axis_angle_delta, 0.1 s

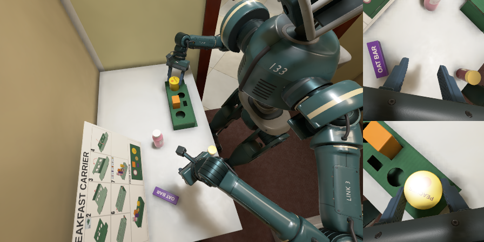R 304 -320 103, 34 33 -88, 70 -72 0, 58. L 420 152 160, 14 -40 -91, -94 -33 1, 51. Base. Camera 511 305 791, -19 -47 -86, -93 36 1

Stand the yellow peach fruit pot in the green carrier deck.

right position: 0.0 0.0 -2.1; rotation: 0.00 -0.92 -0.39 0.1; gripper: 4.9
left position: 0.0 0.0 0.0
base: 0.0 0.0 0.0
